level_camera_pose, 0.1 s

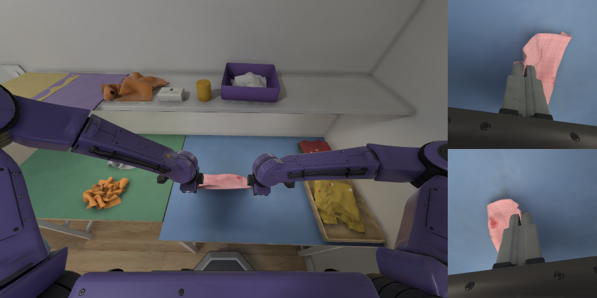R 130 565 270, 1 98 21, -4 21 -98, 2. L -118 565 279, 1 98 20, 3 -20 98, 3. Base. Head 0 50. Camera 715, 0 77 64, 100 0 0
R532641317501598521496521402002 L470641320501598520503480598003 B500500500 E500500

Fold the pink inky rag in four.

R532650306501600507496507400000 L470650308500600507504493600006
